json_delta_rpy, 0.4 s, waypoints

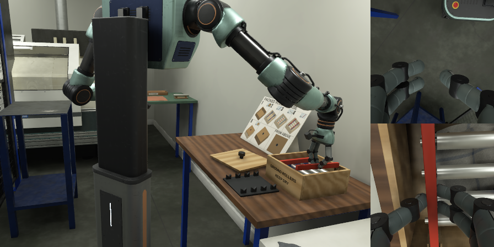R 378 -569 114, -3 3 -100, 63 78 0, 5, tips 0 -12 145, 12 10 146, -12 10 147. L 303 299 137, 0 0 -100, -100 0 0, 18, tips 0 18 145, 12 -17 147, -12 -17 147. Base. Camera -787 -681 525, 82 52 -24, 54 -84 3

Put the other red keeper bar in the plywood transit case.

{"right": {"position": {"x": -2.0, "y": 0.5, "z": -18.8}, "rotation": {"roll": -1.2, "pitch": -1.4, "yaw": -0.1}, "grip": 0.00, "thumb": {"thumb_x": 0.0, "thumb_y": 29.9, "thumb_z": -18.3}, "index": {"index_x": 0.0, "index_y": -23.7, "index_z": -12.9}, "middle": {"middle_x": 0.0, "middle_y": -25.0, "middle_z": -12.9}}, "left": {"position": {"x": -0.5, "y": 0.2, "z": 0.1}, "thumb": {"thumb_x": 0.0, "thumb_y": -0.4, "thumb_z": 0.0}, "index": {"index_x": 0.0, "index_y": -0.1, "index_z": 0.0}, "middle": {"middle_x": 0.0, "middle_y": -0.1, "middle_z": 0.0}}}
